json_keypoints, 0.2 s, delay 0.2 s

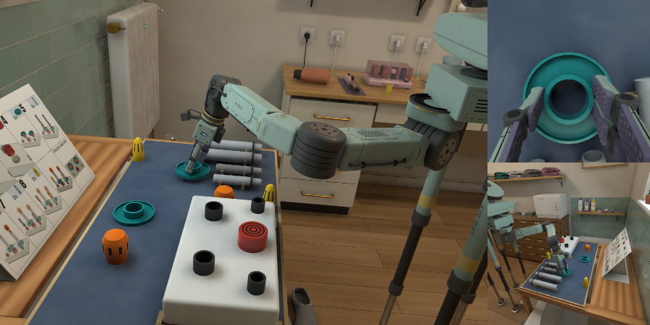R 818 -113 55, 33 -6 -94, -16 -99 1, 49. Base. Camera 671 929 603, 0 -89 -46, -100 -4 8
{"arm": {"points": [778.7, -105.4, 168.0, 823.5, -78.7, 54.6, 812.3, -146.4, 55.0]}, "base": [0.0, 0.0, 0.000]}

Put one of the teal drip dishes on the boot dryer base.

{"arm": {"points": [763.3, -49.9, 234.2, 805.6, -22.1, 120.9, 800.9, -84.9, 121.2]}, "base": [-0.2, 0.1, 0.000]}
